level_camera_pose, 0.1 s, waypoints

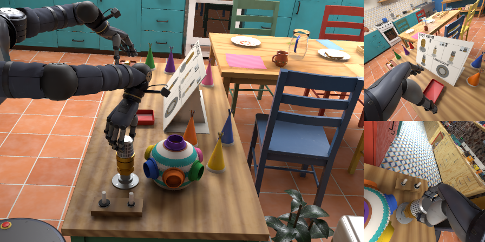R -129 663 992, 0 100 0, -44 0 -90, 41, tips 17 19 124, 21 75 125, 4 75 125, -12 69 122, -27 71 109. L -175 516 1353, 32 93 -16, -45 0 -89, 96, tips 15 12 123, 21 -106 124, 4 -106 125, -13 -107 122, -28 -104 102. Base. Camera 1615, 4 50 87, 100 -7 0
R468666498500600500456500410041t500500500i500500500m500500500r500500500l500500500 L456629588532593484455500411096t500500500i500500500m500500500r500500500l500500500 B500500500

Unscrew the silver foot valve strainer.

R467665498500600500502500400026t498518496i499489498m500493498l500501500 L456629588533593483454500411096
